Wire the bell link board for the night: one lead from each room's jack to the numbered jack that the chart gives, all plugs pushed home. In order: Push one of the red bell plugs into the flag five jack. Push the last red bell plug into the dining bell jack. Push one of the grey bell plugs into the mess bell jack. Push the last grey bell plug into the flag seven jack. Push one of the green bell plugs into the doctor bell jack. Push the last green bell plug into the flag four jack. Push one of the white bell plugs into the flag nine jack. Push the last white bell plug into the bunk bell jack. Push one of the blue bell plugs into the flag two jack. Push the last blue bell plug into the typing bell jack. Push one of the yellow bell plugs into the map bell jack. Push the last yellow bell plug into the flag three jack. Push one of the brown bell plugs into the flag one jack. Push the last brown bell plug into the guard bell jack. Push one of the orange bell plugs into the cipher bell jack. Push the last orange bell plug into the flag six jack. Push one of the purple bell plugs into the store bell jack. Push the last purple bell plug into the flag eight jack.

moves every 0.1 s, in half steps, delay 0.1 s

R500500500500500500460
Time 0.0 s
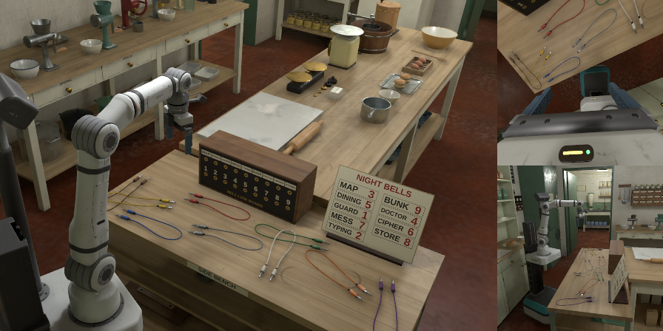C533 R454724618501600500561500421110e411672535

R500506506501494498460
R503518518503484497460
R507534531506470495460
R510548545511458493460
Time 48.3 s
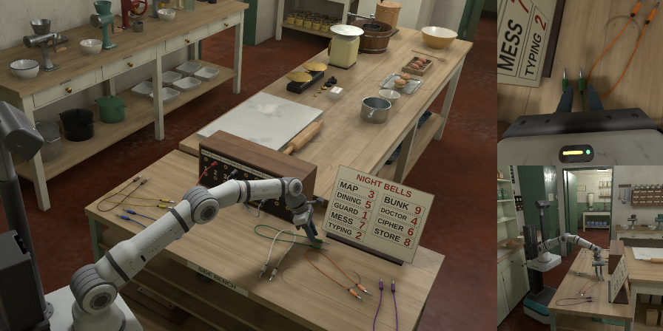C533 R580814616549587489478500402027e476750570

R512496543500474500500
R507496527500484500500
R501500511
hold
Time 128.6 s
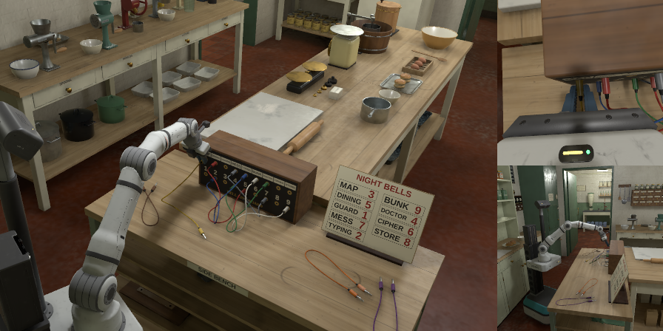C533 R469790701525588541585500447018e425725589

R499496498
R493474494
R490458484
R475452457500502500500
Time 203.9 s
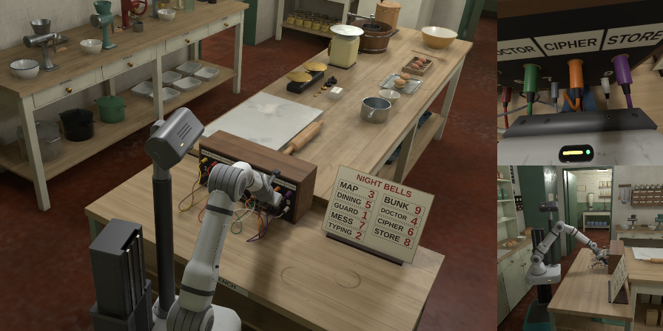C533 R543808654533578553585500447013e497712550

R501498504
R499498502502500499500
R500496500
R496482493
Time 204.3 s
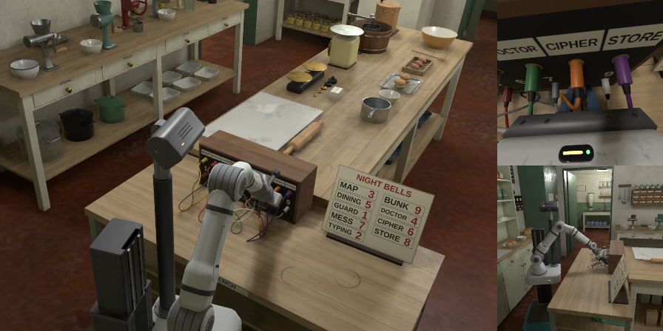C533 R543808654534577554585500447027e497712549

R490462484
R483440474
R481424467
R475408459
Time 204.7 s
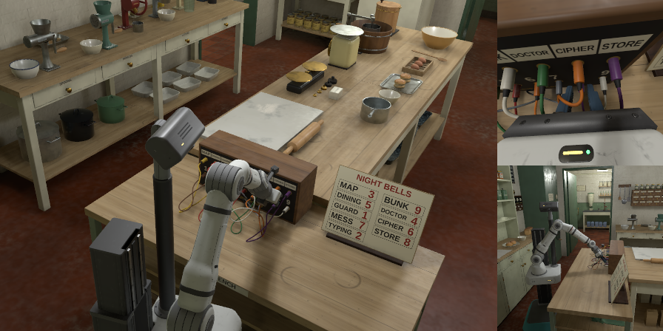C533 R540799651534577554585500447027e493706541

R469398451500500500533
R461396442499500502500
R457404435497500503500
R452428425493500504500
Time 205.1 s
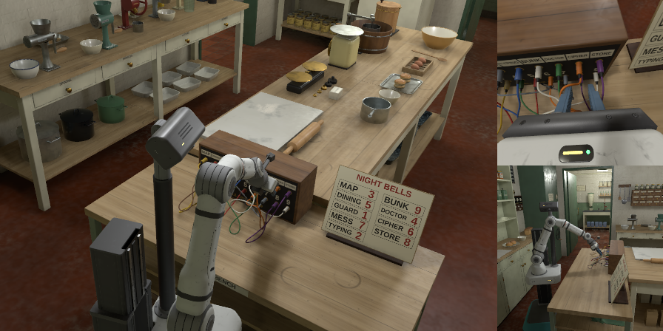C533 R533778640534577554585500447039e486697524

R449454420490500505500
R456472430492500506500
R468484447493500504500
R483496472495500503500
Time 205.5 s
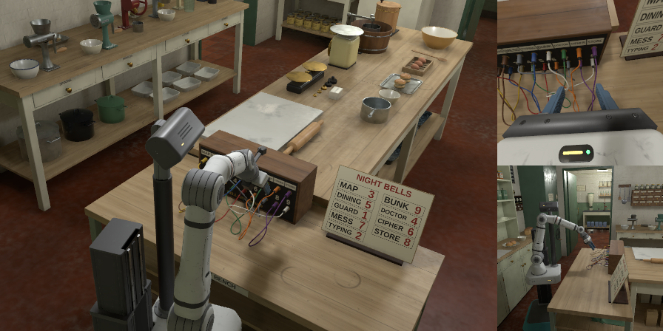C533 R524769625531581550585500447060e481693509

hold
hold
hold
hold
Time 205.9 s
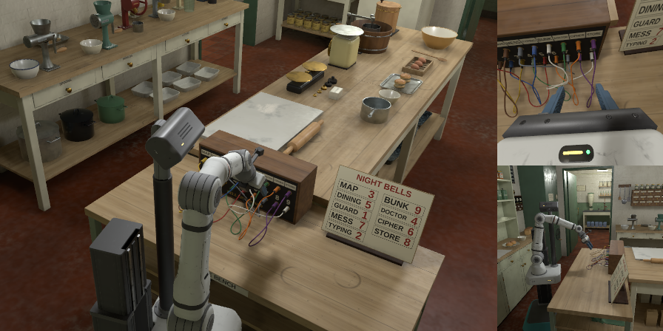C533 R523769622531582549585500447060e481693508

hold
hold
hold
hold
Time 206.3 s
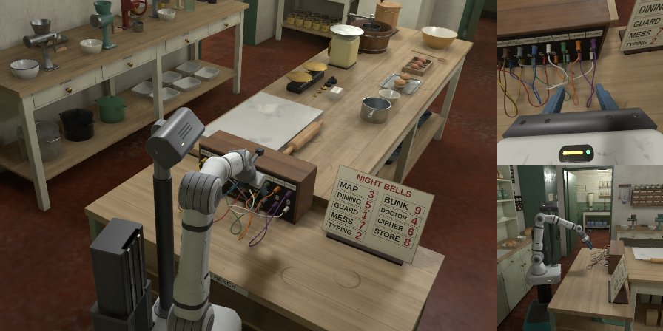C533 R523769622531582549585500447060e481693508

hold
hold
hold
hold
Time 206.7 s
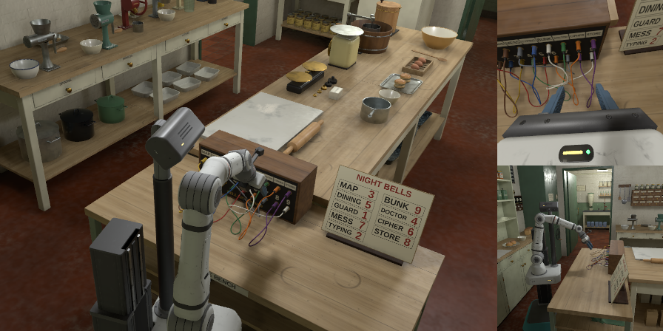C533 R523769622531582549585500447060e481693508

done
